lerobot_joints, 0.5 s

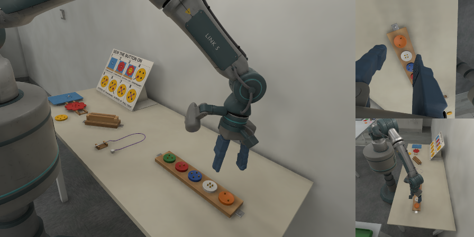R joints 61 61 71 -2 53 -103, 338 -579 154, -7 8 -99, -68 72 11, 63. Torso joints 338. Base. Camera -160 -710 552, 77 44 -46, 53 -84 9
{"j1.pos": 61.4, "j2.pos": 61.0, "j3.pos": 71.4, "j4.pos": -2.0, "j5.pos": 53.3, "j6.pos": -103.5, "grip.pos": 70, "t1.pos": 338.1, "forward.pos": 0.0, "left.pos": 0.0, "turn_left.pos": 0.0}

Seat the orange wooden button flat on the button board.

{"j1.pos": 61.4, "j2.pos": 59.1, "j3.pos": 72.7, "j4.pos": -2.0, "j5.pos": 54.3, "j6.pos": -103.5, "grip.pos": 70, "t1.pos": 338.0, "forward.pos": 0.0, "left.pos": -0.2, "turn_left.pos": 0.0}
